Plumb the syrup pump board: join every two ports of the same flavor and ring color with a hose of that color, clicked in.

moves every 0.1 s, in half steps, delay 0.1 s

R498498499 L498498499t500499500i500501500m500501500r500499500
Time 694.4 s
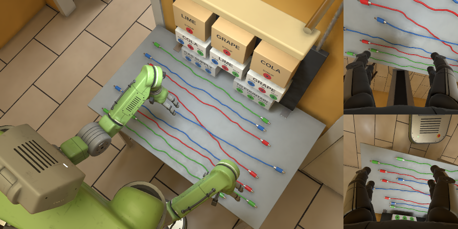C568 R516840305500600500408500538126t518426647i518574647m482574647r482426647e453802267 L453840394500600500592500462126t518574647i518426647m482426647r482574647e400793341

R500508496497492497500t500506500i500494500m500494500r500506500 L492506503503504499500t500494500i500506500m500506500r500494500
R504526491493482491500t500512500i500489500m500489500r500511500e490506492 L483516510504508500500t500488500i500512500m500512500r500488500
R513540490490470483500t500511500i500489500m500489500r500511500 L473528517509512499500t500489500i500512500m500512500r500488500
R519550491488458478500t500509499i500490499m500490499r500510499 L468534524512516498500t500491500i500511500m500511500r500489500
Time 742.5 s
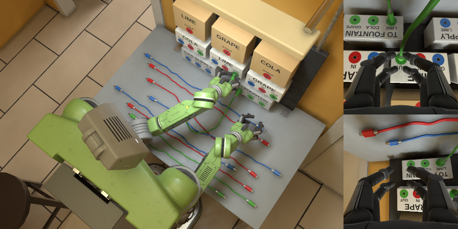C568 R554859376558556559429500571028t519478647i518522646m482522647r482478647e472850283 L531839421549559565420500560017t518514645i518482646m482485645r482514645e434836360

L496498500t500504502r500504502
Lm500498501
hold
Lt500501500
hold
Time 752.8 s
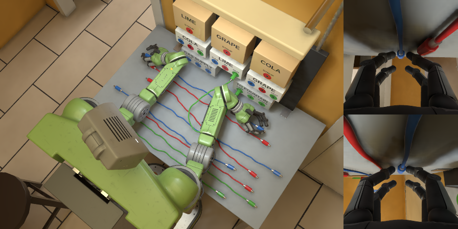C568 R566885380571556456553500585022t519481646i518519647m482518647r482482647e495841336 L431885482434556550440500420022t518519647i518481646m482482646r482519647e428839389

Rt500503500i500497500m500497500r500503500 Lt500497500i500502500m500502500r500497500
Rt500505500i500495500m500495500r500505500 Lt500495500i500504500m500504500r500495500
Rm500495500r500505500 Lt500495500r500494500
Rt500505500i500494500m500495500r500505500 Lt500495500i500504500m500504500r500495500
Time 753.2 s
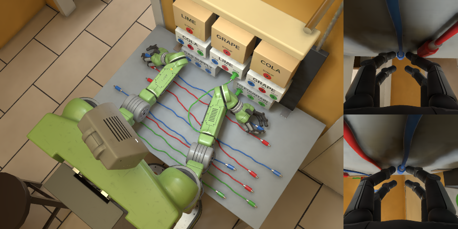C568 R566885380571556456553500585017t519484647i518517647m482515647r482485647e495841336 L431885482434556550440500420017t518516647i518483646m482484646r482516647e428839389

Rt500509497i500486495m500487495r500513495 Lt500499500i500501500m500501500r500499500
Rt500525486i500463478m500466478r500534478 Lt500482491i500525488m500523488r500476487
Rt500536475i500450459m500456462r500544462 Lt500468480i500543471m500541472r500459470
Rt500530480i500456468m500466474r500534474 Lt500466477i500546465m500540469r500460467
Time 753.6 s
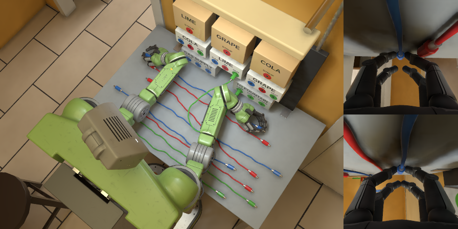C568 R566885380571556456553500585011t519487646i518515646m482505643r482495643e495841336 L431885482434556550440500420012t518513646i518485646m482494643r482505643e428839389

Rt500529482i500456470m500467477r500533477 Lt500473484i500539475m500529481r500471480
Rt500530482i500455469m500466476r500534476 Lt500480489i500532482m500521488r500478487
Rt500532480i500452465m500463472r500537472 Lt500486494i500524489m500513494r500486493
R499498497 L499496497
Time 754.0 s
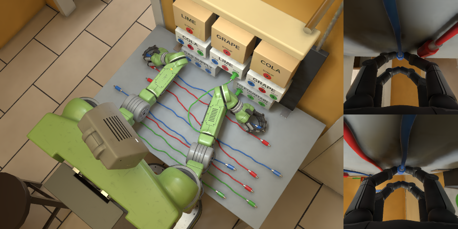C568 R566885380571556456553500585011t519488645i518515646m482505642r482495642e495841335 L431885482434556550440500420011t518512645i518485646m482495642r482504642e428839389

R491478490t500531481i500454467m500464473r500536473 L492478488t500485493m500514493r500485492
R481456477t500529483i500456470m500467476r500533476 L482456475
R464442457t500523488i500463478m500474483r500526483 L466442451
R447444435t500520490i500467482m500478487r500522487 L450442427502498501500t500483492i500525488m500516492r500484491
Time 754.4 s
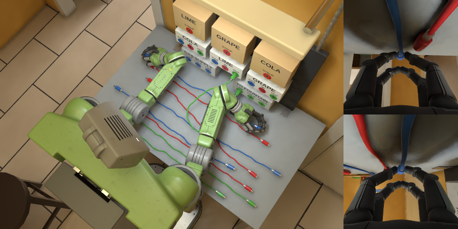C568 R563879377570556457552500585011t519488645i518515646m482505643r482495643e492841329 L429879479434556550440500420012t518513646i518485646m482494643r482505643e423840383

R432452418500494500500t500523488i500463478m500474484r500526484e457522411 L438452409502494501500t500480490i500529485m500520489r500480488
R424462408498486499500t500526485i500460474m500471480r500529480e453528389 L433462401499486502500t500477488i500533481m500524486r500476485
R421472404498476499500t500529483i500457471m500468477r500532477 L434470399499474502500t500474485i500537477m500527482r500472481e460508444
R422474407498466499500t500533479i500453464m500463470r500537470 L435474401499466502500t500468480i500544469m500534474r500466473
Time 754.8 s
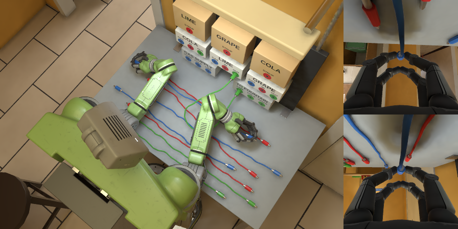C568 R549870360574556463545500589011t519488645i518514646m482505643r482495643e482846305 L416870460431556546444500417011t518513646i518486646m482495643r482504643e412842368

R421464413498458499500t500540470i500446450m500455457r500545457 L439466401499466502500t500460469i500553452m500543459r500456457
R422448422498454499500t500541469i500445448m500455455r500545455 L448448402499472502500t500460469i500553451m500544458r500456456
R432430444498456499500i500445447m500455455 L467426417499492502500t500459468i500554449m500544457r500455455
R449414472498458499500r500545455 L491404438499516502500t500460469r500456456
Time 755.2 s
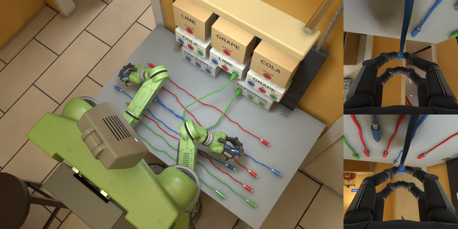C568 R532861344582556488515500599010t519488645i518515646m482504643r482496643e479843274 L404861439424556532461500408010t518511645i518485645m482495642r482504642e405840358

R466414503500462500500 L517404459500538500500
R480422526500466500500e507488488 L534416475500552500500e471512466
R489434543498470499500t500539471i500445449m500456457r500544457 L546432482499556502500e472516473
R492444551498470499500t500534477i500449459m500460466r500540466e499498517 L554446484499558502500e471508477
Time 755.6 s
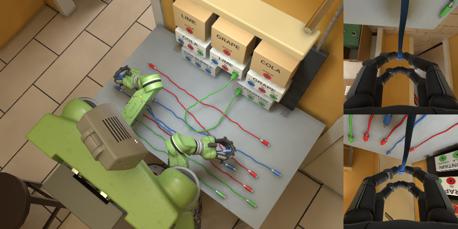C568 R526844346582556511487500599010t519488645i518515646m482504643r482496643e481840270 L409842431437556554435501424010t518511645i518485645m482495642r482504642e398840349

R493454558501472498500t500529482i500454467m500466474r500535474e498494510 L568458478501558503500e474512485
R496464561501472498500t500524487i500461475m500472481r500528481e499490508 L581468471502558501500e481516494
R498472566500472500500t500526486i500458473m500470479r500530479 L599480470500556500500
R499478569500470500500t500530482i500454467m500465473r500535473 L613494473500554500500
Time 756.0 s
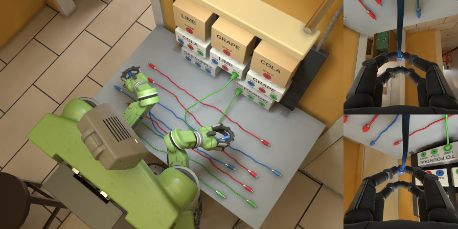C568 R525835359578556527467500594011t519488645i518515646m482505643r482495643e480837276 L426833427465555575409500458010t518511645i518485645m482495642r482504642e394842347

R501484570502470501500t500535477i500450460m500461467r500539467 L620512478498554499500
R501488570502470501500t500538473i500447453m500457461r500543461 L619528485498552499500
R500488567500472500500t500541468i500445446m500455454r500546454 L615542494500550500500
R500488563500474500500t500541469 L613552504501552498500
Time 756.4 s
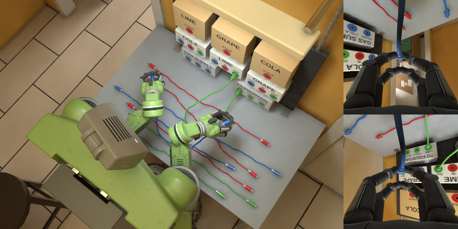C568 R525832374571556543448500585010t519488645i518514646m482504643r482496643e479838283 L451837423495556583400499494010t518511645i518485645m482495642r482504642e395845349

R500490558502476501500m500455455 L608562510499552497500
R499492554502478501500t500540470r500545455 L603568517498552499500
R500492548502482501500 L597570521498550499500t501461470i500555448
R502492542500486500500 L591568525499548497500
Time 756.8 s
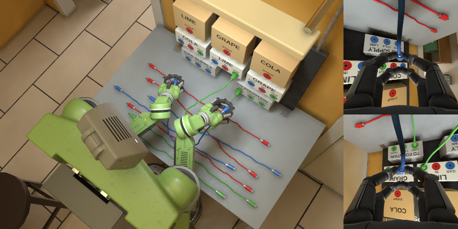C568 R525829387563556554435500576010t519488645i518514646m482504643r482496643e479838290 L475850426525556579405499531010t518511645i518485645m482495642r482504642e396849349

R500492537500488500500t499539471i500445449m500456457r500544457 L581562529499542497500
R500494532502492501500t499534477i500449458m500460466r500540466 L568552535501534498500
R500496526502496501500t500529483i500454467m500465474r500534474 L554538536501524498500
R500496522t501524487i500461475m500472481r500528481 L544528534499516497500
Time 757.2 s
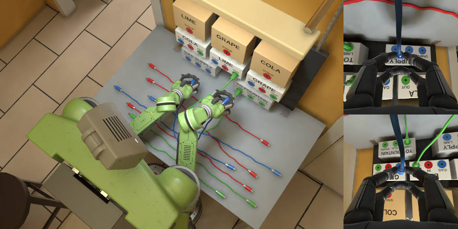C568 R525828395559556558430500571010t518488645i518514646m482504643r482496643e480837296 L492861432546556569417499556010t519511645i518485645m482495642r482504642e402852352

R498496514t501519491i500467482m500478487r500522487 L532518528498508499500
R498496510t500520491 L520512524
R498496504 L510506513t499462473i500554451m500543460r500457459
Lt499466478i500550460m500539468r500461467
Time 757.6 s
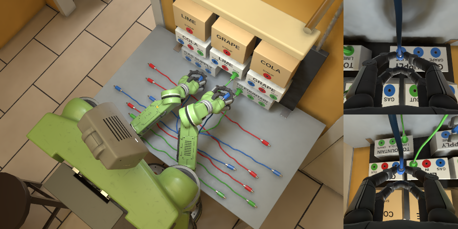C568 R525828398559556559429500571011t518487646i518514646m482505643r482495643e480837299 L499865438550556566420500560010t519511645i518485645m482495642r482504642e406852355

R498498499 L498498499t500471483i500545468m500533476r500466475
Lt501476488i499539476m500527483r500473482
Ri500469483m500478487r500522487e505556541 Lt501481491i499532482m500521488r500479487
L500500500t500480491
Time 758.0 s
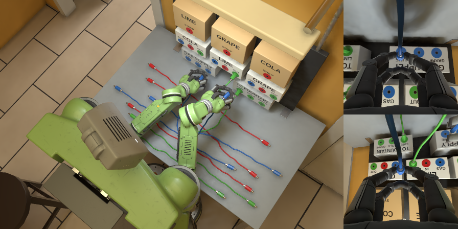C568 R525828398559556559429500571011t518486646i518514646m482505643r482495643e480837299 L499865438550556566420500560011t519512646i518486646m482495642r482504643e406852355

hold
Rt500521490i500470484m500479488r500521488
hold
L501506503
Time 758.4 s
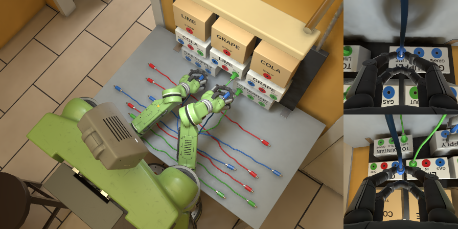C568 R525828398559556559429500571011t518487646i518514646m482505643r482495643e480837299 L499865438550556566420500560011t519513646i518486645m482495643r482504643e406852355

L505516509497500501500
L509520515
Rt501520490m500480488r500520488 L510520517497500501500
Ri499471484 L508516516497500503500
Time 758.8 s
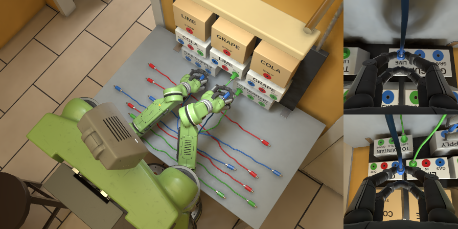C568 R525828398559556559429500571011t518487646i518514646m482505643r482495643e480837299 L500868440549557566420500560011t519513646i518486645m482495643r482504643e408852356

Ri499471484 L507508514
Ri499470484 L507502509
L506502507t500478489i500531483r500478487
L507498509
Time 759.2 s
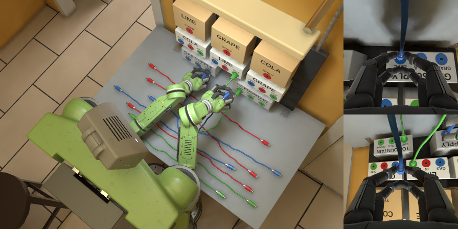C568 R525828398559556559429500571011t519486646i518514646m482505643r482495643e480837299 L502871444549559565420500560011t519513646i518486645m482495643r482504643e411852359

L507498509
L509498510
L510496513t500474485i500536478m500527482r500472481
Lt499469482i500541472m500532477r500467476
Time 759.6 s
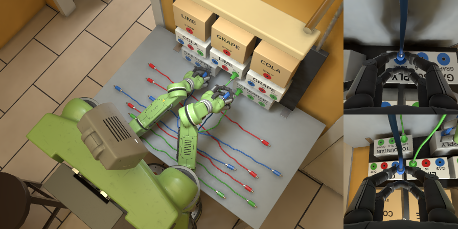C568 R525827398559556559429500571011t519486646i518514646m482505643r482495643e480837299 L503871445548559565420500560011t519513646i518486645m482495643r482504643e413851361

L506500507t499466478i500545466m500536471r500463470
Lt499463474i500549460m500540466r500459464
Lt500460470i500552454m500543460r500456458
Lt500459468i500553451m500545457r500455455
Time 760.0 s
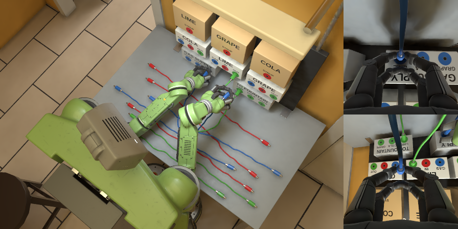C568 R525827398559556559429500571011t519486646i518514646m482505643r482495643e480837299 L504871446548559565420500560010t519512646i518486645m482495642r482504643e414851361

L505496504507500494500
L505496504513500490500
L504496506520500484500
L502494505523500481500
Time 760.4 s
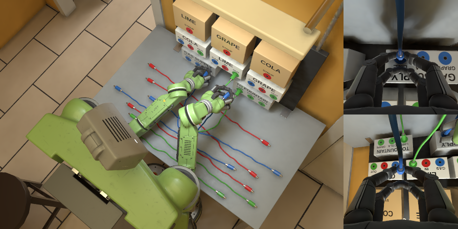C568 R525827398559556559429500571011t519486646i518514646m482505643r482495643e480837299 L504870446550554568420500560010t520511645i518486645m482495642r482503642e411853359

L503492503523500481500
L504494502522500483500
L504494502522500483500
L503492503520500484500
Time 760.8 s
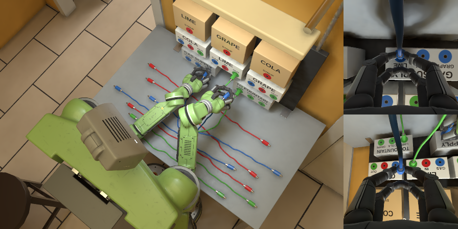C568 R525827398559556559429500571011t519486646i518514646m482505643r482495643e480837299 L503871445555538574420500560010t520511645i518486645m482495642r482503642e406857355

L504492506514500488500t498460470
hold
L508490508
hold
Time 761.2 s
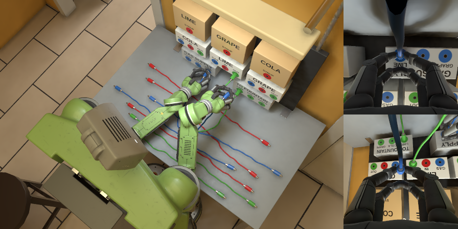C568 R525827398559556559429500571011t519486646i518514646m482505643r482495643e480837299 L503871445557531576420500560010t519511645i518486645m482495642r482503642e405858354

hold
L507488509495502502500
L507488509487504510500
L509486515491504507500
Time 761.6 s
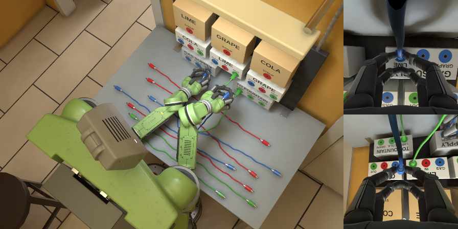C568 R525827398559556559429500571011t519486646i518514646m482505643r482495643e480837299 L503871445557535574420500561010t519511645i518486645m482495642r482503642e406856355

L515484521497504501500
L518484525t500460469
L521484528504502495500
L520488526504502495500
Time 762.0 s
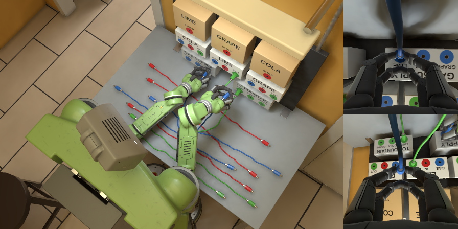C568 R524827397559556559429500571011t519486646i518514646m482505643r482495643e480836299 L504870447557540571422500563010t519511645i518485644m482495642r482503642e408855357

L516492520
L512494514
L508496508503498497500
L507496505
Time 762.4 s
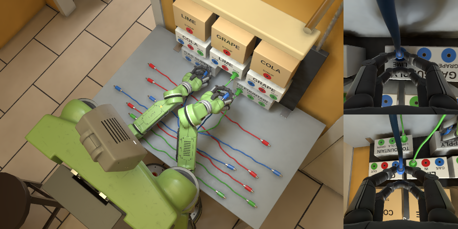C568 R524827397559556559429500571011t519486646i518514646m482505643r482495643e480837299 L504870447558539571423500563010t520511644i518485644m482495642r482503642e408855357

hold
hold
hold
Rt500521489i500471485m500479488r500521488 L504498502501496498500
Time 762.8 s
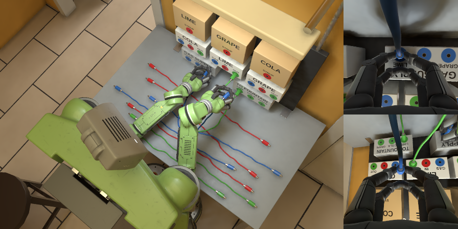C568 R525827398559556559429500571011t519486646i518514646m482505643r482495643e480837299 L504870447558539572422500563010t520511644i518485644m482495642r482503642e407856356

L500502496
L500502496501496498500
L498502495
hold
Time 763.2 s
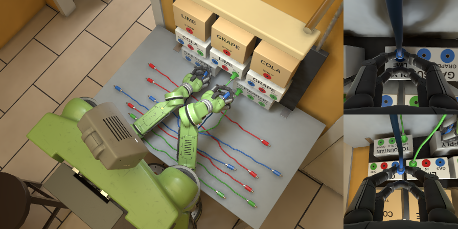C568 R525828398559556559429500571011t519487646i518514646m482505643r482495643e480837299 L504870447556539573420500560010t519511644i518485645m482495642r482503642e407856356

Ri500470484r500521487
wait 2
L500500496t500477487i500534481m500527482r500473481
L501500498t500501500i500501500m500501500r500499500
Li500499500m500500501r500501500
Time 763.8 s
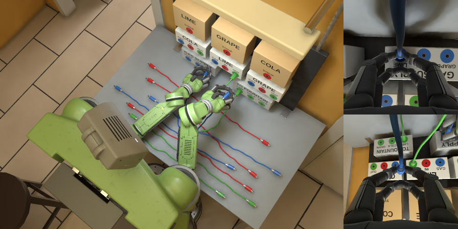C568 R525828398559556559429500571011t519487646i518514646m482505643r482495643e480837299 L504870447556538573420500560011t519512645i518485645m482494642r482504642e407856356

R497500501 L497498497t500501500i500499500m500499500
R486500514500498500500e501504513 L489484485t500500499i500499500m500499499r500500499
R471500527e501510529 L476468468t500501499i500498500m500499499r500501499
R457502541500496500500 L455458451497498503500t500506500i500495500m500491501r500510501
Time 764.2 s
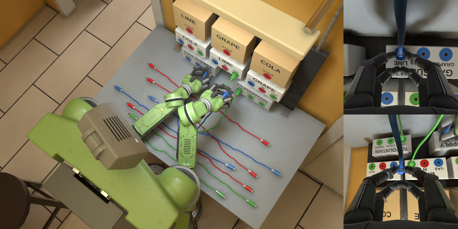C568 R522828401558556559429500570011t519487646i518514646m482505643r482495643e480838302 L502867443556539573420500561016t519515644i518483645m482492643r482507643e404856354

R446504551500492500500 L435456447493494506500t499506502i500495501m500489503r500512503
R440508560500490500500 L412462468491490507500t499505502i500497501m500489503r500512503
R438512565500488500500 L393472497488486508500r500508502
R444512566500488500500t500526486i500464479m500473482r500527482 L391482522485480509500m500496501
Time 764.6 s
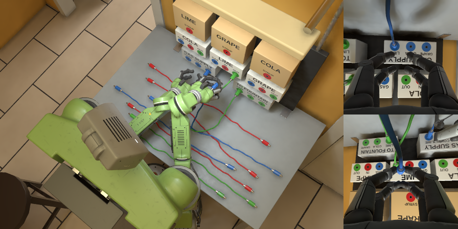C568 R510830414554556562424500566011t519487646i518514646m482505643r482495643e478837310 L484860437549546574417500555027t518521646i518478646m482480646r482519646e394853346

R456512564502490501500t500530482i500459473m500468477r500532477 L401490535487476510500t500501500r500503501
R473510560502492501500t500533479i500455468m500464472r500536472 L417494537489476506500
R487510553500492500500t500536475i500451462m500460466r500540466 L434496533491480505500
R500508541t500539471i500448455m500457460r500543460 L451496525494496504500
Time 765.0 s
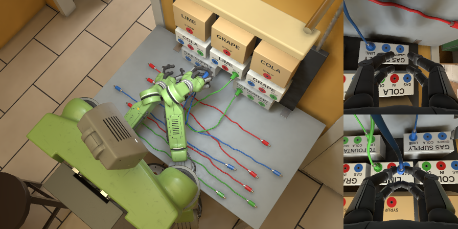C568 R503832427551556565421501561010t519488646i518514646m482505643r482495643e477835319 L466859444536555576409501542028t518522646i518478646m482479646r482522646e394850344

R508508532t500540470i500446452m500456457r500544457 L463498517497512503500
R510504522t500540469i500446450m500455456r500545456 L474496511500514500500
R510502513t500536475i500449459m500459464r500541464 L482496508
Rt500531480i500454467m500465472r500536472 L490498502502502501500
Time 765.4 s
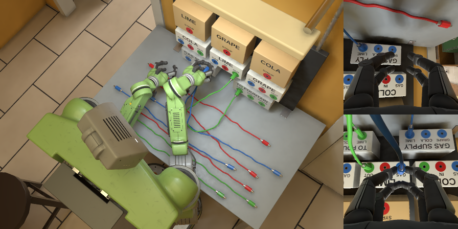C568 R505834433550556566420501560010t519488645i518514646m482504643r482496643e477834323 L460859447540556572412501548028t518522646i518478646m482479646r482522647e394850342

Rt500526486i500460476m500471480r500529480 L496500500
R501498498t500520490i500468483m500478487r500522487
Re500518506 L499498497
Re500518506
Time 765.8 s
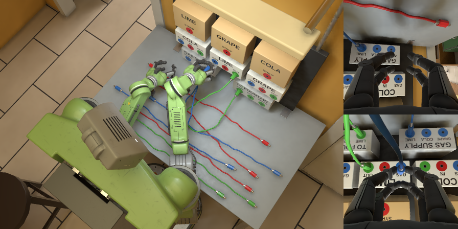C568 R506834433550556566420500560011t519487646i518514646m482505643r482495643e477834324 L460859447540556573413500549028t518522646i518478646m482479646r482522647e394850342

hold
hold
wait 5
R506508502500498500500
R510516508499496502500
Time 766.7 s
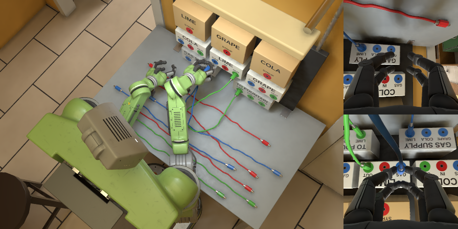C568 R506834433550556566420500560011t519487646i518514646m482505643r482495643e478836324 L460859447540556573413500548028t518522646i518478646m482479646r482522647e394850342

R512520512499496502500
R514518512499496502500
R514514512499496502500
R512508512497496501500
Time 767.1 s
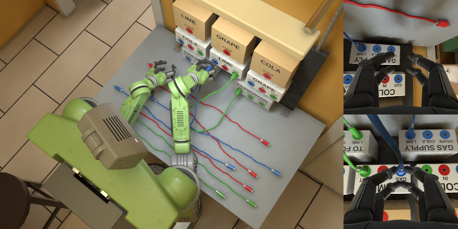C568 R508838436547557567418500557011t519487646i518514646m482505643r482495643e479837325 L460859447540556573413500548028t518522646i518478646m482479646r482522647e394850342

R509504510
R505500509
R506500507
R508498508
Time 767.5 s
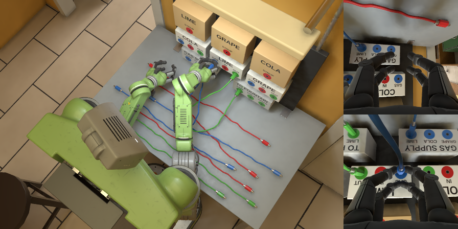C568 R510840439546558567417500556011t519487646i518514646m482505643r482495643e480836328 L460859447540556573413500548028t518522646i518478646m482479646r482522647e394850342

R510496508
R510498508
R508498506t500523488i500466480m500475484r500525484
Rt500527485i500460475m500470479r500530479
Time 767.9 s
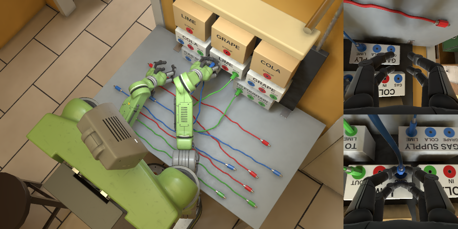C568 R511839440546558567417500556011t519487646i518514646m482505643r482495643e480835329 L459859447540556573413500548028t518522646i518478646m482479646r482522647e394850342

Rt500531481i500456469m500465474r500535474
Rt500534477i500452463m500461468r500538468
Rt500539471i500447453m500457459r500543459
R509498504508500497500t500540469i500446450m500455456r500545456
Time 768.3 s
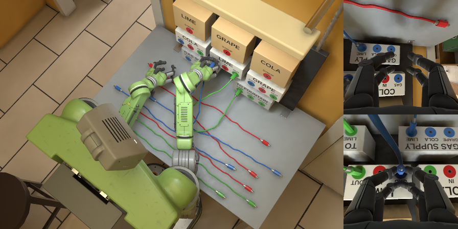C568 R511839440546558567417500556010t519488645i518514646m482505643r482496643e480835329 L460859447540556573413500548028t518522646i518478646m482479646r482522647e394850342

R509498504515500491500i500445448m500455455r500545455
R507498503521502487500t499540469
R506496502524502484500
R505496498525500482500
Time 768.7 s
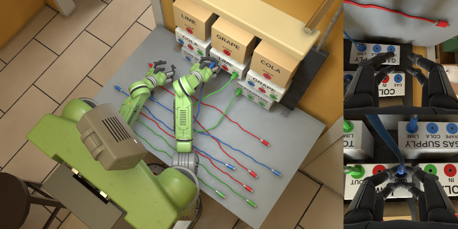C568 R511839441549548572417500556010t519489644i518515646m482504643r482496642e479841324 L460859447540556573413500548028t518522646i518478646m482479646r482522647e394850342

R502494496524500484500
R502492496524502484500
R502492496523502486500
R503492497517500490500
